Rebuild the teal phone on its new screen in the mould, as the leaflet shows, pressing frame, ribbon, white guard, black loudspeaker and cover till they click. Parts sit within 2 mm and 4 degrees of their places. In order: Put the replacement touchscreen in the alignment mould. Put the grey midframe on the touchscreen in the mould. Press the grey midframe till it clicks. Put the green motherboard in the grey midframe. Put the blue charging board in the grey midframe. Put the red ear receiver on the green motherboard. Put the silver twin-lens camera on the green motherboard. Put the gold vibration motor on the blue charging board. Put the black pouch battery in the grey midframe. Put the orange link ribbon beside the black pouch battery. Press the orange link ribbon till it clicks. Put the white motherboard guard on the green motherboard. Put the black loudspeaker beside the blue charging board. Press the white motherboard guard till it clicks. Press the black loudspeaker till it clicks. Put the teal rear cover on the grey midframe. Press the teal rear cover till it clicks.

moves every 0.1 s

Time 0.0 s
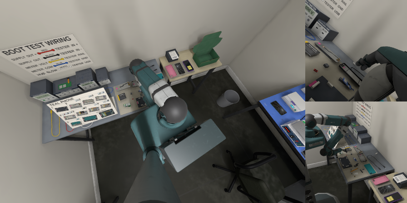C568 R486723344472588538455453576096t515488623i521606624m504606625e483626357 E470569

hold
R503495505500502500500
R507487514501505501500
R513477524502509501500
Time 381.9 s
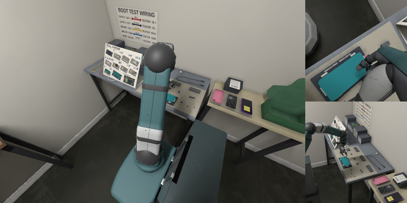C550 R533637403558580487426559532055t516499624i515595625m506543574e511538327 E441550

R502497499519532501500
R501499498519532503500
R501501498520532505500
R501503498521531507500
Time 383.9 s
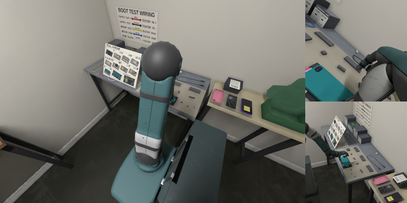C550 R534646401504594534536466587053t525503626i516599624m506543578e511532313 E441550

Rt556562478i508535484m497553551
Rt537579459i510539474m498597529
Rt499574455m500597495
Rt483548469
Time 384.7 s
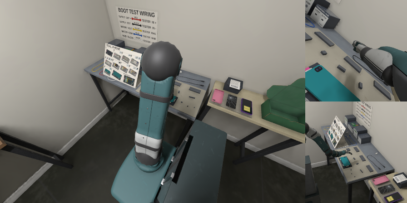C550 R534646401504594534536466587011t559593584i520619618m503619623e511532313 E441550

Rt474462507i495422514m502412467
Rt467458495i499448502m503444453
Rt476471492i501475496m502482468
Rt486483494i500493499
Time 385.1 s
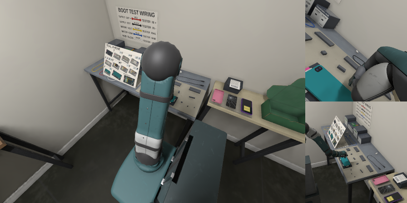C550 R534646401504594534536466587000t526550582i517553626m506544580e511532313 E441550

Rt494495498m500499494
R500501500t498498499i500498500m500500495
R500508503t498498499i501496499
R499517507500499500500
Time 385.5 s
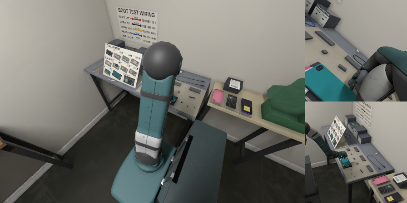C550 R534649402504594534536466587000t522546581i517549625m506544575e512533315 E441550

R498524510t499498499
R497525510500499500500
R498521506
R499514502
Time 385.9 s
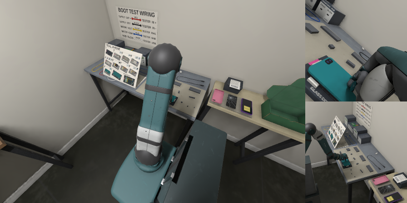C550 R533658405504594534534467588000t521544580i517548625m506544574e514538325 E441550

R500506500
R500502499
hold
hold
R500506500
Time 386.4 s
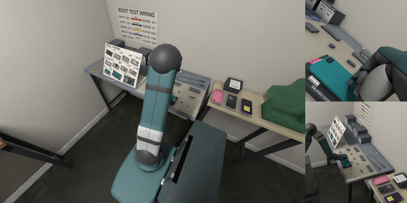C550 R533659405504594535534466588000t521544580i517548625m506544574e515539327 E441550

R500510500i499500500
R500512499i499500500
R500514499
hold
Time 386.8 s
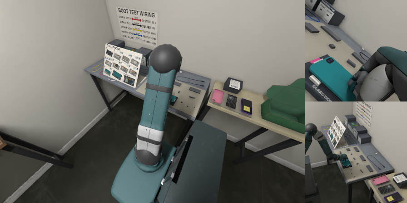C550 R533659406504593536534465587000t521544580i517548625m506544574e515540329 E441550

R501511500
R501506500
R501501500
R501501500
